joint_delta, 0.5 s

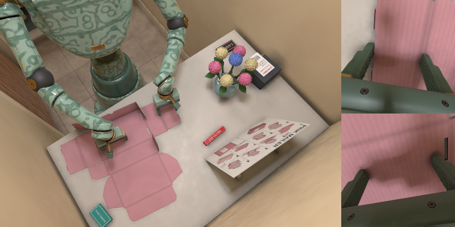R joints 51 1 -62 47 70 -93 60, 505 -61 15, 1 0 -100, 13 -99 0, 100. L joints 17 26 -33 96 52 -97 64, 430 216 16, 24 -3 -97, 4 -100 4, 72. Torso joints 441. Base. Camera 859 106 1148, -34 10 -94, 31 95 -1

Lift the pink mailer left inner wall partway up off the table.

R499491496474491523483501 L448485520532379596570498 T499 B500500500
